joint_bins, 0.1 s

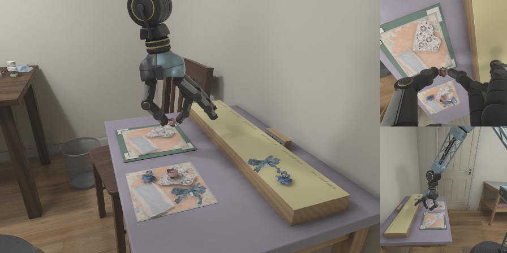R joints -21 44 -21 109 32 24 -15, 732 46 88, 16 -1 -99, 98 -13 16, 19, tips 0 -24 176, 30 111 168, 0 19 178, -30 111 167. Torso joints 557. Base. Camera 708 -638 373, 10 90 -42, 99 -10 1

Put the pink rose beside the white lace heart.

123 127 130 134 130 121 131 8 128 128 128 128 128 128 128 128 128 128 128 128 128 128 128 128
